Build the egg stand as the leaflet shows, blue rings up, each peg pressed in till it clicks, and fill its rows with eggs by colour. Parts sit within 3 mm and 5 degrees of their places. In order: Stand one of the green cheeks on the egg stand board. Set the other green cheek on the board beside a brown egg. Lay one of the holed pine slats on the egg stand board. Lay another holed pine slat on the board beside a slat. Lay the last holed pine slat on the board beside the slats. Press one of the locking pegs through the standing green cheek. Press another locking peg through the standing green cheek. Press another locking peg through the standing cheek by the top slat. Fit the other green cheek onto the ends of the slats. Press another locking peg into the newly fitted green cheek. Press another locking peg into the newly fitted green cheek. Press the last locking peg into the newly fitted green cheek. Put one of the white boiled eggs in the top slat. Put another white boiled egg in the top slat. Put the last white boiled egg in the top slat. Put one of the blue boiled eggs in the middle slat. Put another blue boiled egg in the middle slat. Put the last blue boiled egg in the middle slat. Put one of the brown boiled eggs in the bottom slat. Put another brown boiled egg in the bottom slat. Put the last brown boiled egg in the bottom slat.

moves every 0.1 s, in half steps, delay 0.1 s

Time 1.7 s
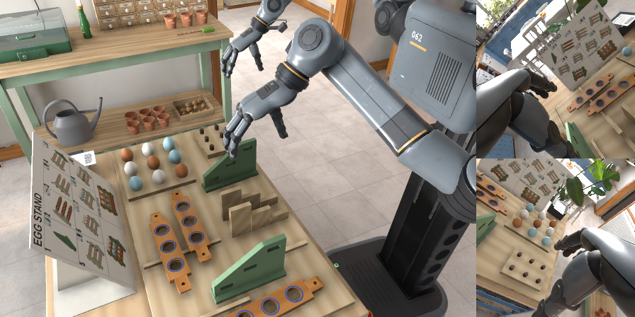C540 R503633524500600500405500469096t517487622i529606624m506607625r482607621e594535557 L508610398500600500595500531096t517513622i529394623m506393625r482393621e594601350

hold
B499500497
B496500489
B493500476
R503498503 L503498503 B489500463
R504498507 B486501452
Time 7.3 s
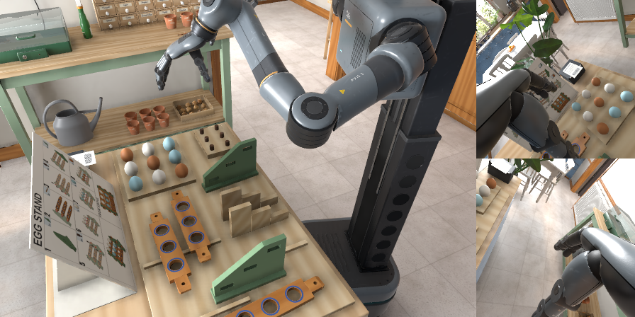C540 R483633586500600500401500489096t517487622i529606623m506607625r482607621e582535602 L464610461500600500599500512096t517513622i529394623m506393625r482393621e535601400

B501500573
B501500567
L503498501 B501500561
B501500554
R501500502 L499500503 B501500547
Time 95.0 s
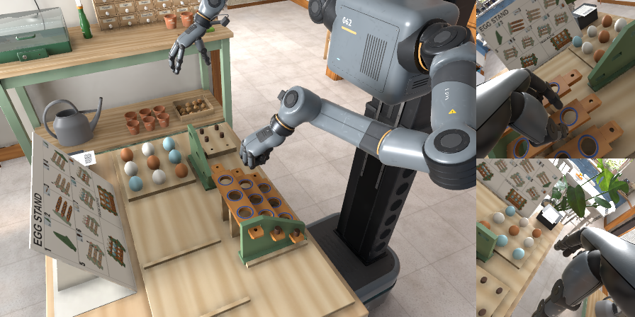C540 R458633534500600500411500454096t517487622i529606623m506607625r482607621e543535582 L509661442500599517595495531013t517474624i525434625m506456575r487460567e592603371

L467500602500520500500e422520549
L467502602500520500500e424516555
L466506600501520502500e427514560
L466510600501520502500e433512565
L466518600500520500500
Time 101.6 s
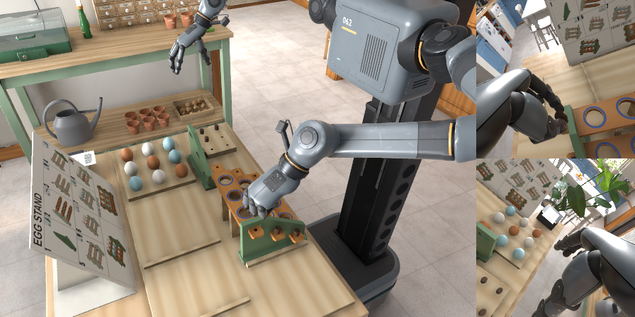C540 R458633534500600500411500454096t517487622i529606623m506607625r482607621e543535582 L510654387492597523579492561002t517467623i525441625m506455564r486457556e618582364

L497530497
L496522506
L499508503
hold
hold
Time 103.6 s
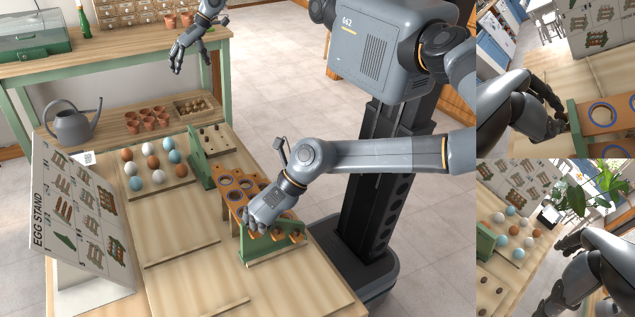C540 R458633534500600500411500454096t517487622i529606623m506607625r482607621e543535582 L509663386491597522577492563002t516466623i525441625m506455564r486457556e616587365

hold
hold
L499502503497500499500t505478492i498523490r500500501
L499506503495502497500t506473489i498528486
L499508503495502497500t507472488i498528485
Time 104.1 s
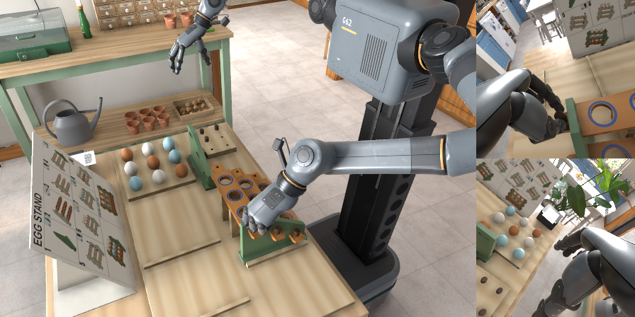C540 R458633534500600500411500454096t517487622i529606623m506607625r482607621e543535582 L509664386492597522577493563002t516466623i525441625m506455564r486457556e616588365

L501512502495500497500
L500516500t508472488r500500499
L502520499
L500520500
L502522499
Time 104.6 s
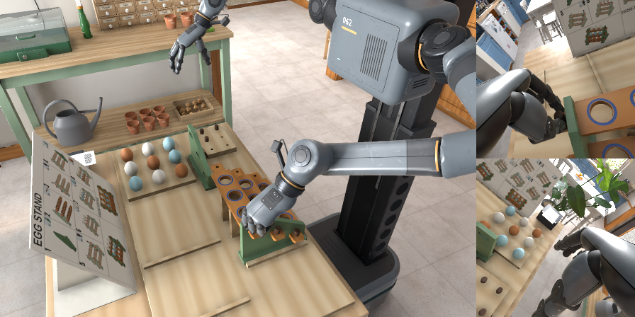C540 R459633534500600500411500454096t517487622i529606623m506607625r482607621e543535582 L509666386493598518577494563001t515466623i524442624m506455564r486457556e614589365

L502524499
L502526499
L501522497
hold
L501514497
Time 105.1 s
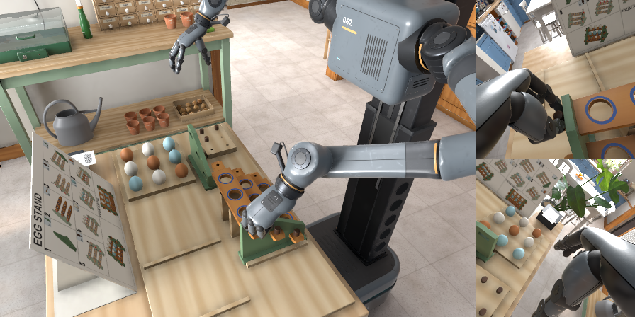C540 R459633534500600500411500454096t517487622i529606623m506607625r482607621e543535582 L509668386492598518578494563001t515466623i524443624m506455564r486457556e614591365

L501510497
L501506497
L502504499
hold
hold
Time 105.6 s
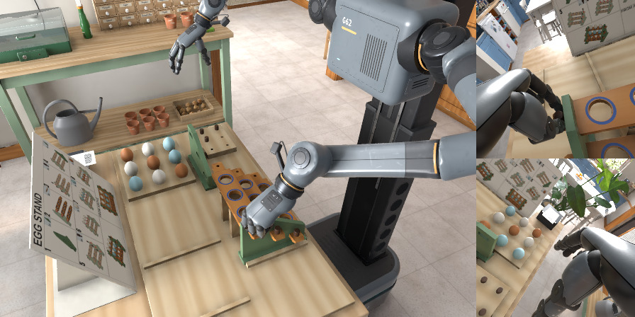C540 R458633534500600500411500454096t517487622i529606623m506607625r482607621e543535582 L509668386493598518577494563001t515466623i524442624m506455564r486457556e614590365

L501504497
hold
Rr501487501 Lt510472488
Rr503461495
Rr505440469
Rr504450452
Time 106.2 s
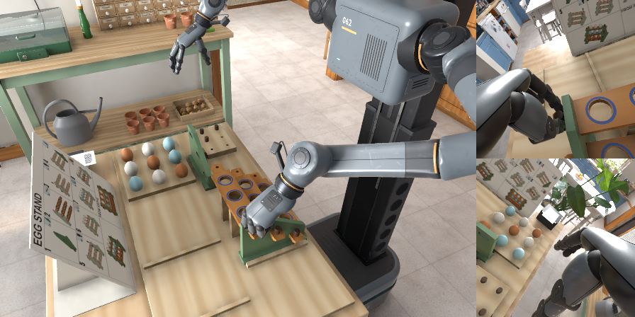C540 R458633534500600500411500454096t517487622i529606623m506607625r485578619e543535582 L509668386493598518577494563001t516466623i524442624m506455564r486457556e614590365

Rr501476454
hold
hold
Rr500500497
hold
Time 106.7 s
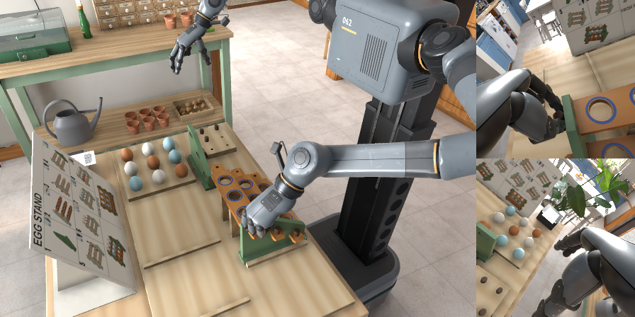C540 R458633534500600500411500454096t517487622i529606623m506607625r487541568e543535582 L509668386493598518577494563001t516466623i524442624m506455564r486457556e614590365

R499504496501496502500
R496508493501492504500
R492510488501488508500
R490514484500482513500
R489518479501478516500
R485522473503474520500
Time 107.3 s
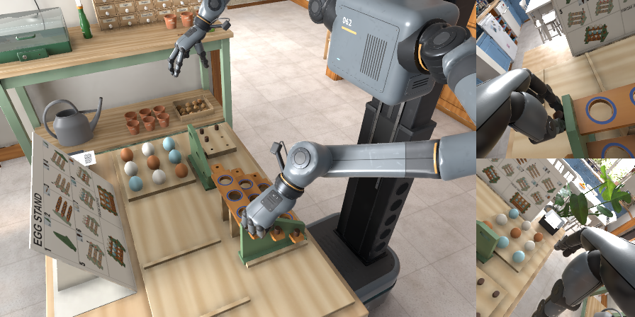C540 R457635532494600500416495446096t517487622i529606623m506607625r487541567e541539586 L509668386493598518577494563001t516466623i524442624m506455564r486457556e614590365

R482526470504472524500
R480526467505472528500
R479526463506470532500
R480526458508470535500e477568525
R478524454509472539500e477578525
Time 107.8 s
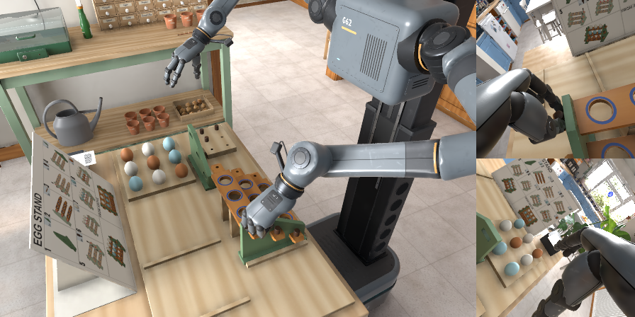C540 R452641525474597500433482428096t517487622i529606623m506607625r487541567e535553592 L509668386493598518577494563001t516466623i524442624m506455564r486457556e614590365

R478524453512474542500
R477520449513476546500
R479518450517480549500e480604509
R481516449518486549500e485610507
R484514453522490547500e487608498 Le498498501
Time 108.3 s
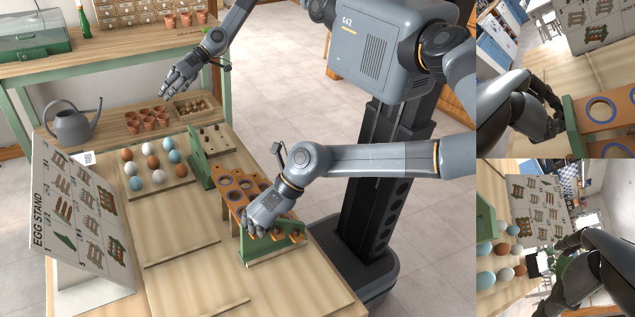C540 R444646511436577500465471411096t517487622i529606623m506607625r487541567e529576597 L509668386493598518577494563001t516466623i524442624m506455564r486457556e614590365

R487508454524494547500e489608487
R492506456525500544500e496610480
R495502460523508539500e499612471
R491492461516520528500e499610460
R489484466495534510500e495602447
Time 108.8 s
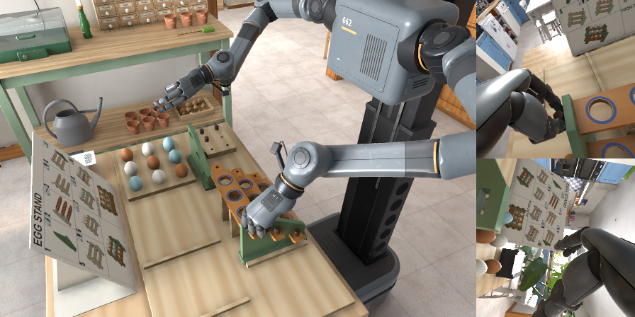C540 R440647501413547510478479405096t517487622i529606623m506607625r487541567e527605594 L509668386493598518577494563001t516466623i524442624m506455564r486457556e614590365

R490482470473546490500e491590436
R499490471460552475500
R514500466459550465500
R527510461464544461500
R540514455470538460500
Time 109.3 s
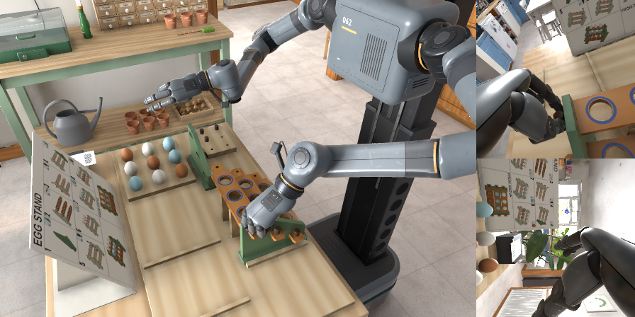C540 R439645494424555533444468424096t517487622i529606623m506607625r487541567e524629576 L509668386493598518577494563001t516466623i524442624m506455564r486457556e614590365

R549514452473532458500
R555512450480524460500
R558510453485518463500
R555506456490514465500
R551502462494510470500e493510448 L502504499
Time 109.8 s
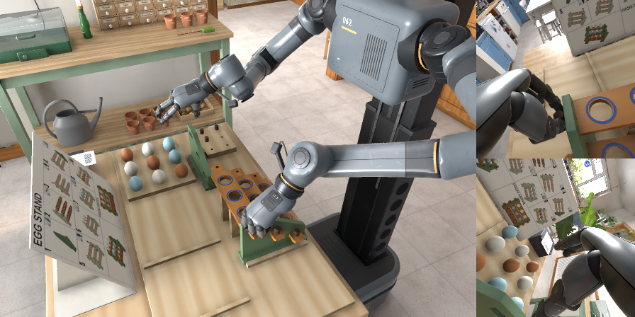C540 R455650481464587534413482453096t517487622i529606623m506607625r487541567e523640556 L509668386493598518577494563001t516466623i524442624m506455564r486457556e614590365

R544500468496506476500e495506460
R536500475496504480500e497506467
R526498483497502486500 Lt510471487
R515498489499502492500
hold
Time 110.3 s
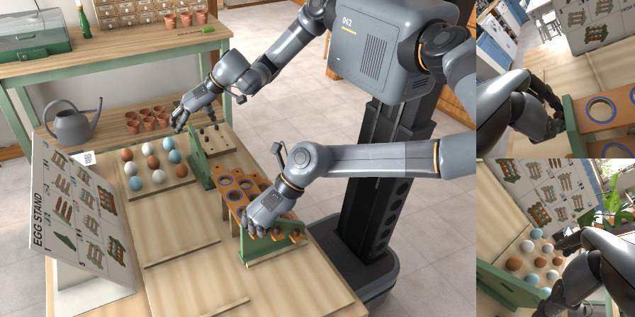C540 R466650473485594531409499459096t517487622i529606623m506607625r487541567e522642545 L509668386493598518577494563001t516466623i524442624m506455564r486457556e614590365

hold
hold
L500500500500500500500
hold
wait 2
L500500500
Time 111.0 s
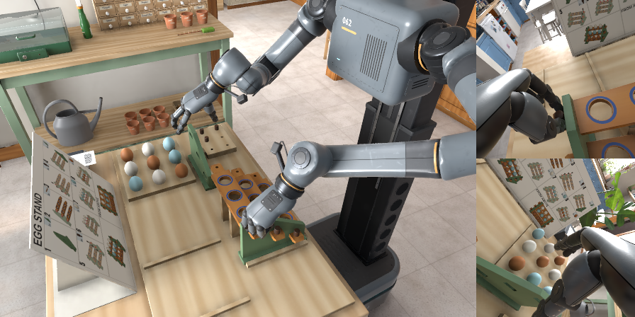C540 R467650472487594531409501459096t517487622i529606623m506607625r487541567e522642544 L509668386493598518578494563001t517466623i524442624m506455564r486457556e614590365

hold
hold
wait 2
Le507520502
Le516544505
Le520556508
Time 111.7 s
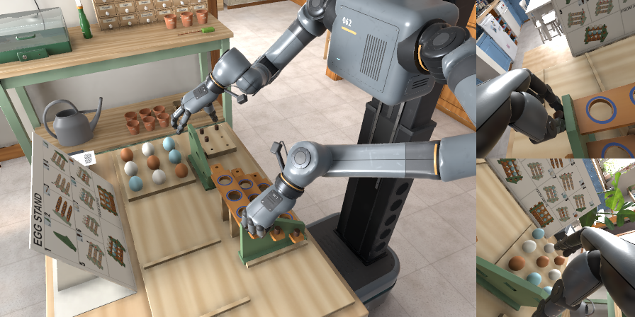C540 R467650472487594531409501459096t517487622i529606623m506607625r487541567e522642544 L509667386493598518578494563001t517466623i524442624m506455564r486457556e615591365

Le518558511
Le517560513
Le515564518
Le514566523
Le511568528
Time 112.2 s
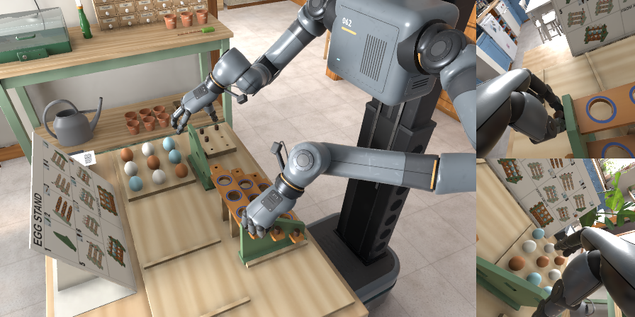C540 R467650472487594531409501459096t517487622i529606623m506607625r487541567e522642544 L509667386493598519577493563002t517466623i524442624m506455564r486457556e619607368

Le509572533
Le506574538
L501502497e505574545
Le500574551
R500510500t500505502i499495501m500494500 L501502497t504485495i499515494e498556543
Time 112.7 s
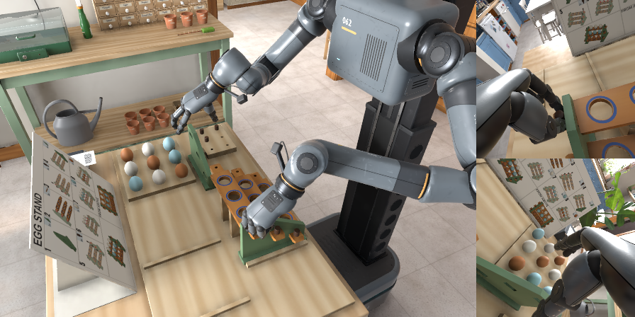C540 R467650472487594531409501459096t517487622i529606623m506607625r487541567e522642544 L509667386493598519577493563002t517466623i524442624m506455564r486457556e622626377

R500526500500498500500t500511502i499489501m500489500 L501504497499498498500t499500500i500501500e497528522
R500536500t500511502i499489501m500488500 L501504497t500501500i500499500
R500538500t500510500i499488500m500488500 Lt500501500i500499500
R500528500t500510500i499488500m500488500 L501502497t501501500i500498500
Rt500510500i499489500m500488500 L503500497t501502500i500497500
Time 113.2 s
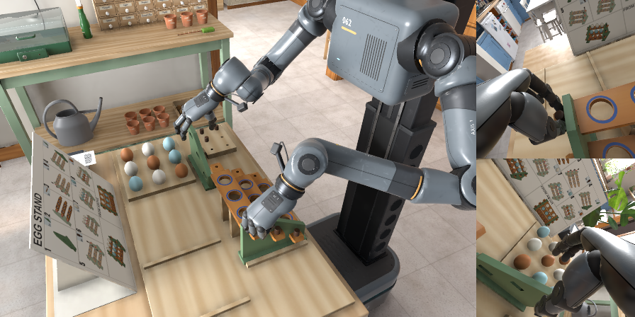C540 R467657472486594531409501459077t517499624i528593625m506594625r487541567e524643546 L509667386493598519577493564005t516468623i525440625m506455564r486457556e621634383

Rt500511500i499489500m500488500 L506492492t501504500i501496500
Rt500510500i499488500m500488500 L511478484i500496500
Rt500509500i499488500m500488500 L525466473498502501500t500502500i500498500m500501503r500501503
Rt500509500i499494500m500495500 L544462466496508501500m500501506r500501505
Rt500509500i500496500m500495500 L565472461492516503500m500502507r500501505
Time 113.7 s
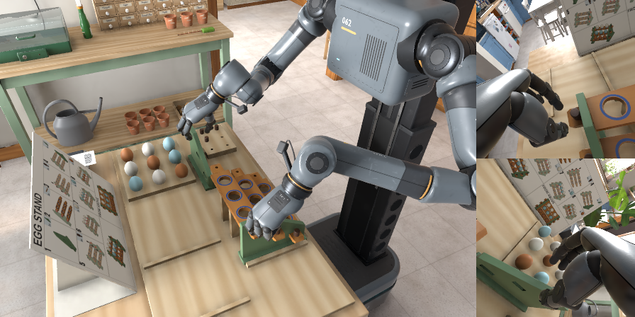C540 R467658472486594531409501458040t517516624i526572625m506573625r487541567e524644547 L513663381494598518578494563011t517472623i525436625m506456565r487458558e624631381

Rt500502499i500496499m500497499 L584494461489526504500m500500507r500501505
Rt501512497i499491498m500490498r500500498 L595510462485532505500m500500505r500501505
Rt500503500i500499500m500499500r500499500 L597514463484532503500r500501504
Rt500509499i500498500m500498500r500500499 L597516463484532503500r500501503
Rt499498501i500504501m500504501r500500501 L594516464485532505500m500500501
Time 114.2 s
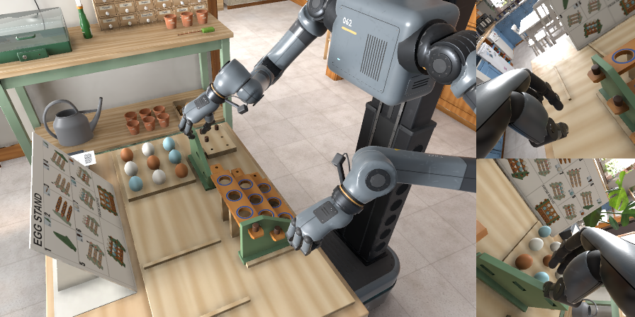C540 R467658472486594531409501458022t518527622i525565624m506565623r487540566e524644547 L534662371493599509590502544010t517473623i525436625m506456574r487459565e650619381

L586516467487530506500
L575514471489524506500
L561512475491520503500
L546508480492516503500
L530506488496510501500
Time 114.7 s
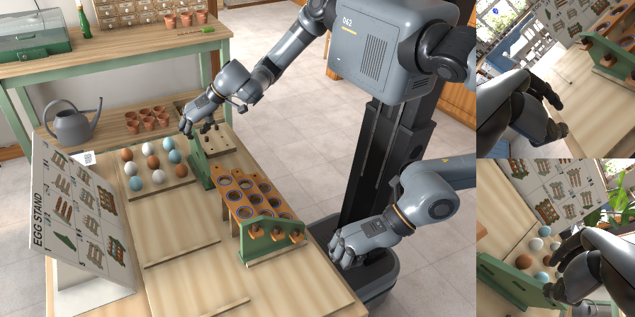C540 R467658472486594531409501458027t517525623i525569625m506569624r487540566e524644547 L557666362488599499598512518010t517473623i525436625m506456575r487460566e670604388

hold
hold
hold
R497526505 L500500500
R496550512502502499500
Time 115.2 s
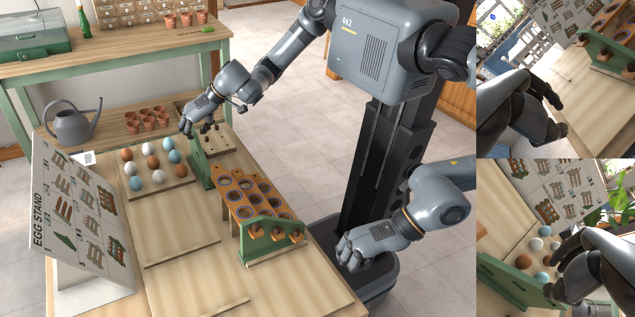C540 R467658472486594531409500458027t517525623i525569625m506569624r487540566e524644547 L559666361488599498598512515010t517473623i525436625m506456575r487460566e672600389

R496562514
R497560511
R499552509
R499536504
R499520503
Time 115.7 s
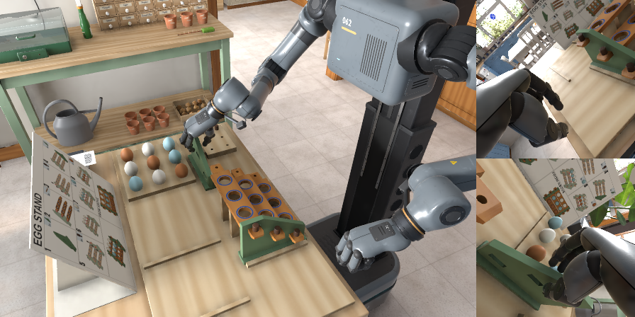C540 R466672475487594532409501459027t517525623i525569625m506569624r487540566e529646550 L559666361488599498598512515010t517473623i525436625m506456575r487460566e672600389

hold
R500500500
hold
Rt500503500i500497500m500498500
Rt500505500i500495500m500495500
Rt500505500i500495500
Rt500504500i500495500m500495500
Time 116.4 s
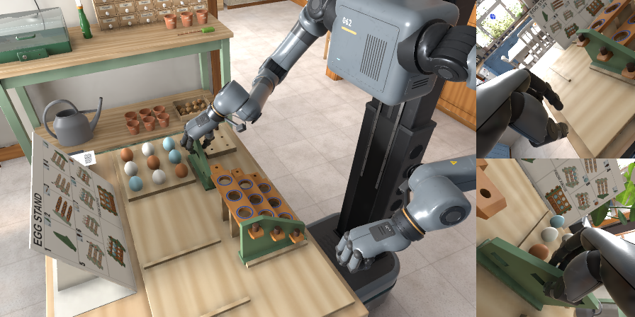C540 R466675475487594532409501459021t517528623i525565625m506566624r487540566e529646551 L559666360488599498598512515010t517473623i525436625m506456575r487460566e672600389

Rt500504500i500495500m500495500
Ri499495500m500495500
Rt500499500i499494500m500495500
Ri500498500m500495500
Rt501506499i500496499m500498499
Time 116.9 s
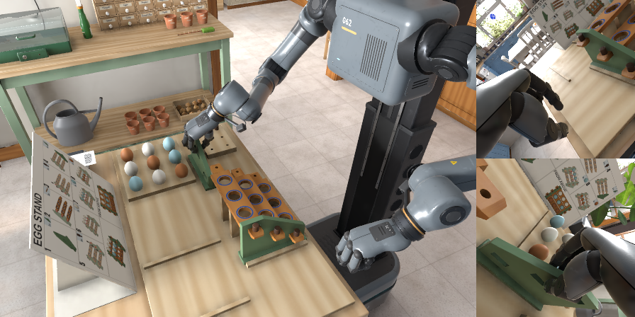C540 R466675475487594532409501459012t517530624i525559625m506559625r487540566e529646551 L560666360488599498598512515010t517473623i525436625m506456575r487460566e672600389

Rt502522493i499491496m500494496r500500498
Rt504533486i499485494m500488493r500500497
Rt505535484i499482492m500485492
R500494500m500484492r500500497
R500472500i498481492r500500497
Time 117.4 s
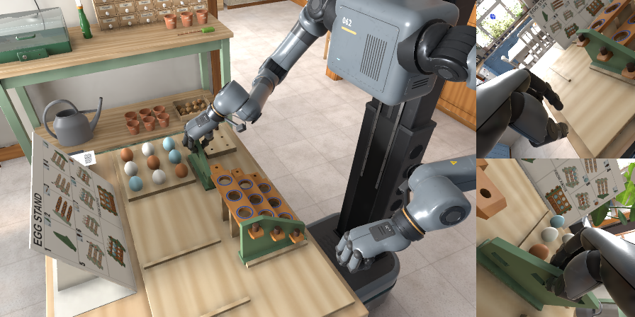C540 R466675475487594532409501459008t517534623i524558625m506558624r487540564e529646551 L559666361488599498598512515010t517473623i525436625m506456575r487460566e672600389

R502448499500498500500t505533484e482490497
R508444497500486500500r500500497
R515454495500476500500
R519474494500468500500
R521490493500464500500r500501498
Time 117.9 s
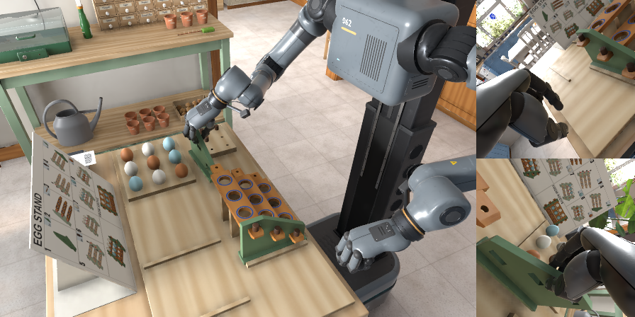C540 R467665474484594531413501451008t516534623i525558625m506558624r487540560e527644553 L559667360488599499598512515010t517473623i525436625m506456575r487460566e672600389

R521500495500462500500
R521500495500464500500
R520500496500464500500r500501499
R519500494499462498500
R519500494499462498500
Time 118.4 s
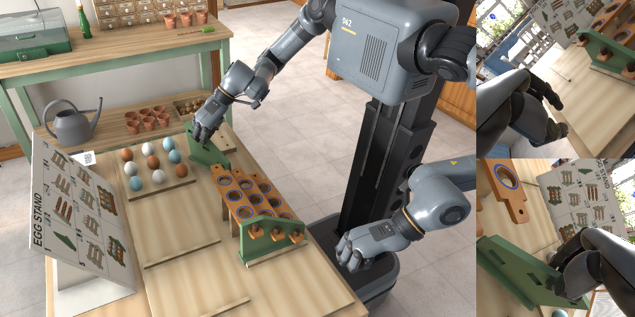C540 R473664473474594524434501425007t516534623i525558625m506558624r487542557e528642561 L559666361488599498598512515010t517473623i525436625m506456575r487460566e672600389

R520498496499464498500
R521500495500464500500
R521500495500464500500
R521500495499464498500
R520498496499464498500
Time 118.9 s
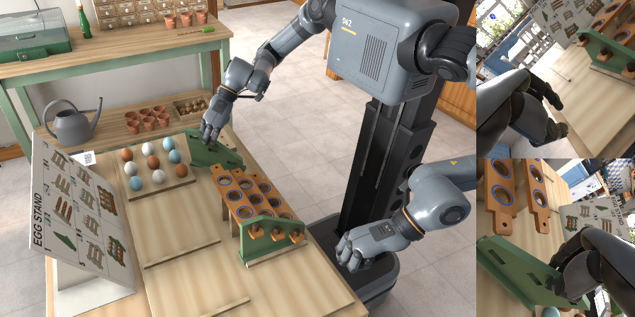C540 R478664470468594513467502406007t516534623i525558625m506558624r487542557e528638569 L559666361488599498598512515010t517473623i525436625m506456575r487460566e672600389

R518500496500464500500
R517500494498462501500
R517500494499462498500
R520498496499464498500
R520498496500464500500
